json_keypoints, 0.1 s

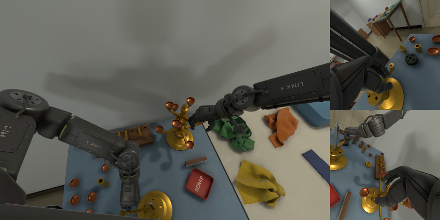R 434 -100 288, 0 0 -100, 14 99 0, 40, tips 13 13 104, 20 66 106, 5 66 105, -9 34 56, -18 33 50. L 198 143 149, 0 3 -100, 100 8 0, 18, tips 12 -24 105, 20 -54 105, 6 -55 106, -8 -34 55, -18 -33 50. Base. Head 5 53. Camera 128 6 793, 60 5 -80, 9 -100 0
{"right": {"points": [434.1, -100.7, 408.2, 429.2, -130.3, 288.1, 438.0, -70.6, 288.2], "thumb": [13.1, 12.8, 104.5], "index": [19.7, 65.7, 105.7], "middle": [4.8, 65.7, 105.4], "ring": [-8.6, 33.5, 55.5], "little": [-18.2, 33.1, 49.9]}, "left": {"points": [198.2, 140.1, 268.8, 216.7, 144.7, 148.9, 179.3, 141.9, 148.9], "thumb": [12.5, -24.2, 104.6], "index": [19.9, -54.2, 104.9], "middle": [5.5, -54.6, 105.6], "ring": [-8.3, -33.6, 55.3], "little": [-17.9, -32.8, 50.0]}, "base": [0.0, 0.0, 0.000], "head": [0.088, 0.924]}

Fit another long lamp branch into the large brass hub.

{"right": {"points": [434.4, -100.7, 408.1, 429.4, -130.1, 288.0, 438.1, -70.8, 288.1], "thumb": [13.2, 13.3, 104.5], "middle": [4.8, 65.8, 105.4], "ring": [-8.7, 33.4, 55.5], "little": [-18.0, 33.1, 50.0]}, "left": {"points": [251.8, 183.1, 267.6, 270.7, 183.2, 147.6, 233.7, 189.4, 147.7], "thumb": [11.8, -24.5, 104.6], "index": [19.9, -54.0, 105.0], "middle": [5.5, -54.4, 105.5], "ring": [-8.4, -33.9, 55.1], "little": [-17.3, -32.8, 49.4]}, "base": [0.1, 0.0, 0.000], "head": [0.085, 0.924]}
